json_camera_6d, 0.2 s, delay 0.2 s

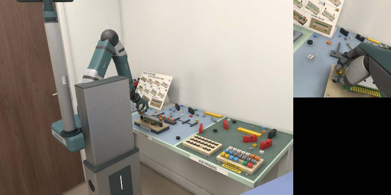R -39 96 1597, -11 81 58, 88 -19 43, 13, tips 8 29 124, 24 50 122, 4 64 125. Base. Camera 1518, -6 -95 -30
{"arm": {"position": [-0.039, 0.096, 1.597], "rotation": [-0.456, -0.559, 0.692, 0.884, -0.191, 0.428], "gripper": 0.013, "thumb": [0.008, 0.029, 0.124], "index": [0.024, 0.050, 0.122], "middle": [0.004, 0.064, 0.125]}, "base": [0.000, 0.000, 0.000]}

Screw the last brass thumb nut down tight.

{"arm": {"position": [-0.038, 0.098, 1.597], "rotation": [-0.456, -0.559, 0.693, 0.884, -0.190, 0.428], "gripper": 0.041, "thumb": [0.014, 0.019, 0.123], "index": [0.024, 0.079, 0.125], "middle": [0.006, 0.073, 0.125]}, "base": [0.000, 0.000, 0.000]}
